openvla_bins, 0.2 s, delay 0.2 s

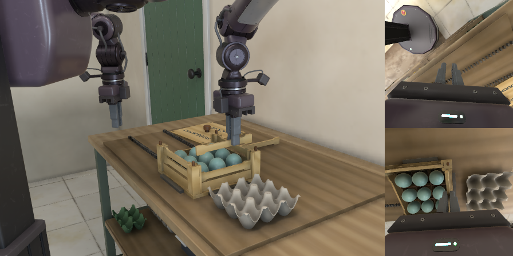R 104 29 895, 5 96 28, 49 23 -84, 5. L -231 -16 1094, 3 96 28, 22 -28 93, 13. Base. Camera 416, -3 -96 -28

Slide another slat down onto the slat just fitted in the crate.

129 137 131 128 128 128 0 128 128 128 128 128 128 30 128 128 128
